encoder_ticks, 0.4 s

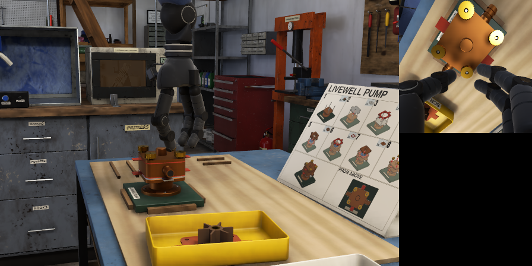R joints 115 24 -108 125 -72 14 165, 588 -26 153, 1 0 -100, 92 40 1, 32, tips 0 -27 176, 15 28 177, -15 27 178. Torso joints 657. Base. Camera 152 -927 331, 47 87 -16, 88 -47 1
3355,2327,821,3469,1234,2207,3930,32,0,-27,176,15,28,177,-15,27,178,657,0,0,2048

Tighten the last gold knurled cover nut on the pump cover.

3359,2327,825,3467,1231,2214,3928,31,0,-28,176,15,26,178,-15,26,178,657,0,0,2048
